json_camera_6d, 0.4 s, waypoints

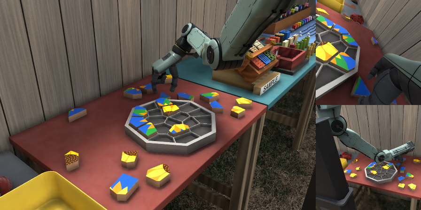R 26 -69 1302, 0 88 47, -96 12 -23, 34, tips 20 19 149, 20 92 150, 8 52 90, -13 48 79. Base. Camera 606, 0 -88 -47
{"arm": {"position": [0.026, -0.069, 1.302], "rotation": [0.263, 0.456, -0.850, -0.965, 0.122, -0.233], "gripper": 0.034, "thumb": [0.020, 0.019, 0.149], "index": [0.020, 0.092, 0.150], "middle": [0.008, 0.052, 0.090], "ring": [-0.013, 0.048, 0.079]}, "base": [0.000, 0.000, 0.000]}

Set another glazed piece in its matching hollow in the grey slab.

{"arm": {"position": [0.027, -0.067, 1.302], "rotation": [0.271, 0.458, -0.847, -0.963, 0.133, -0.236], "gripper": 0.035, "thumb": [0.020, 0.019, 0.149], "index": [0.020, 0.093, 0.150], "middle": [0.008, 0.052, 0.090], "ring": [-0.013, 0.048, 0.079]}, "base": [0.000, 0.000, 0.000]}
